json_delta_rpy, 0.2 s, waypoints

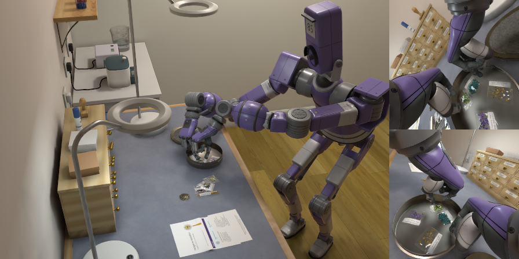R 597 -302 17, -5 25 -97, 97 26 2, 0, tips 21 44 80, 17 47 124, 6 43 74, -10 40 66. L 626 -219 43, 17 27 -95, -83 55 1, 10, tips 15 -30 124, 15 -66 126, 6 -43 74, -10 -40 66. Camera 1547 762 1049, -56 -62 -54, -74 67 0

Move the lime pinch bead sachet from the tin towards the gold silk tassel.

{"right": {"position": {"x": -0.2, "y": 0.0, "z": -1.8}, "rotation": {"roll": 0.1, "pitch": 0.2, "yaw": 0.0}, "thumb": {"thumb_x": 0.0, "thumb_y": 0.0, "thumb_z": -0.3}, "index": {"index_x": -0.3, "index_y": 0.9, "index_z": 0.6}, "middle": {"middle_x": -0.2, "middle_y": 0.6, "middle_z": 1.7}, "ring": {"ring_x": 0.0, "ring_y": 0.0, "ring_z": -0.1}}, "left": {"position": {"x": 0.7, "y": -0.5, "z": -6.5}, "rotation": {"roll": -0.4, "pitch": 0.3, "yaw": 3.1}, "grip": 0.14, "thumb": {"thumb_x": 0.0, "thumb_y": 2.2, "thumb_z": 0.4}, "index": {"index_x": -0.4, "index_y": -1.7, "index_z": 0.1}, "middle": {"middle_x": -0.1, "middle_y": 0.0, "middle_z": 0.4}, "ring": {"ring_x": 0.0, "ring_y": -0.1, "ring_z": 0.4}}}
